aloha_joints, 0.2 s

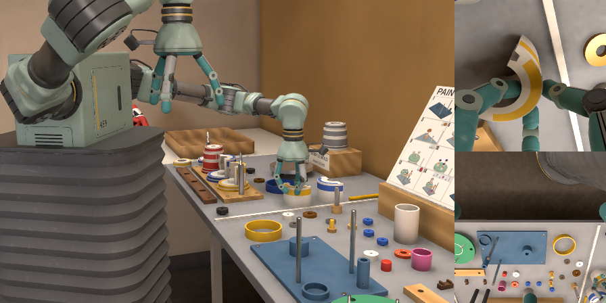R joints 117 41 -78 122 -103 130 130, 342 -171 370, 0 0 -100, 0 100 0, 142, tips 0 -82 147, 71 41 147, -71 41 147. L joints 70 48 -75 92 -139 109 -41, 523 309 56, 0 0 -100, 67 -74 0, 22, tips 0 20 147, 16 -9 147, -17 -9 147. Torso joints 383. Base. Camera 646 -1087 473, -22 95 -21, 98 22 -2
[1.214, 0.845, -1.307, 1.598, -2.421, 1.904, -0.723, 0.16, 0.000, 0.020, 0.147, 0.016, -0.009, 0.147, -0.017, -0.009, 0.147, 2.047, 0.722, -1.355, 2.128, -1.791, 2.266, 2.271, 1.00, 0.000, -0.082, 0.147, 0.071, 0.041, 0.147, -0.071, 0.041, 0.147, 0.383, 0.000, 0.000, 0.000]

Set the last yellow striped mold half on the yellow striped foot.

[1.213, 0.845, -1.307, 1.598, -2.421, 1.904, -0.723, 0.03, 0.000, 0.010, 0.143, 0.006, -0.003, 0.142, -0.007, -0.004, 0.142, 2.047, 0.722, -1.355, 2.129, -1.791, 2.266, 2.271, 1.00, 0.000, -0.082, 0.147, 0.071, 0.041, 0.147, -0.071, 0.041, 0.147, 0.383, 0.000, 0.000, 0.001]
